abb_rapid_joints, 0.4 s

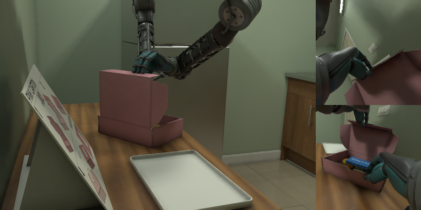R joints -29 45 -57 88 29 28 3, 64 -115 60, 3 52 -85, 80 50 34, 0, tips 17 41 124, 21 54 125, 8 52 126, -13 50 122. L joints -32 -2 -63 69 58 110 -60, 124 23 225, 75 44 -49, -42 -25 -87, 4, tips 15 -39 123, 22 -57 126, 2 -59 126, -13 -56 123. Torso joints 636. Base. Camera 456 1029 365, -36 -90 -23, -93 37 2
T_ROB_R: MoveAbsJ [-29.2,44.8,-57.2,88.2,28.6,28.2,3.2], vmax, fine, tool0;
T_ROB_R: g_MoveTo 0.0;
T_ROB_R: Set_thumb [17.0,41.4,123.8];
T_ROB_R: Set_index [21.3,54.2,124.7];
T_ROB_R: Set_middle [8.2,51.7,126.1];
T_ROB_R: Set_ring [-12.9,50.1,121.6];
T_ROB_L: MoveAbsJ [-32.3,-1.7,-62.7,69.4,57.9,109.6,-60.5], vmax, fine, tool0;
T_ROB_L: g_MoveTo 4.2;
T_ROB_L: Set_thumb [15.3,-38.7,123.2];
T_ROB_L: Set_index [21.8,-57.3,125.7];
T_ROB_L: Set_middle [1.7,-58.6,126.3];
T_ROB_L: Set_ring [-13.2,-56.5,122.5];
Set_torso [636.1];
Set_base [0.0,0.0,0.0];

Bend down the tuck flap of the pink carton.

T_ROB_R: MoveAbsJ [-29.5,44.9,-56.9,88.5,28.9,28.1,3.1], vmax, fine, tool0;
T_ROB_R: Set_thumb [19.1,75.5,104.8];
T_ROB_R: Set_index [19.1,35.7,115.3];
T_ROB_R: Set_middle [5.2,37.7,118.1];
T_ROB_R: Set_ring [-10.9,43.1,118.6];
T_ROB_L: MoveAbsJ [-29.9,-2.2,-64.8,65.7,62.3,111.7,-58.9], vmax, fine, tool0;
T_ROB_L: g_MoveTo 33.8;
T_ROB_L: Set_thumb [15.1,-24.6,123.9];
T_ROB_L: Set_index [21.6,-73.3,124.6];
T_ROB_L: Set_middle [3.1,-72.8,124.0];
T_ROB_L: Set_ring [-12.2,-70.3,121.0];
Set_torso [635.2];
